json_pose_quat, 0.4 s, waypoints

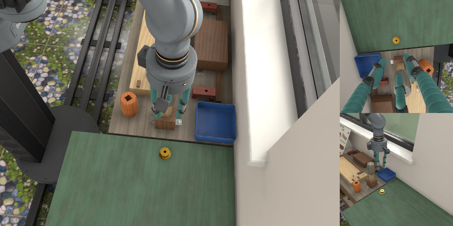R 562 -181 256, 2 0 -100, -81 -59 -1, 46. Base. Camera 564 -538 872, 0 49 -87, 99 9 5
{"arm": {"position": [0.562, -0.181, 0.256], "rotation": [0.003, -0.892, 0.452, -0.009], "gripper": 0.046}, "base": [0.000, 0.000, 0.000]}

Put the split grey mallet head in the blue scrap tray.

{"arm": {"position": [0.556, -0.098, 0.264], "rotation": [0.002, -0.873, 0.488, -0.004], "gripper": 0.080}}
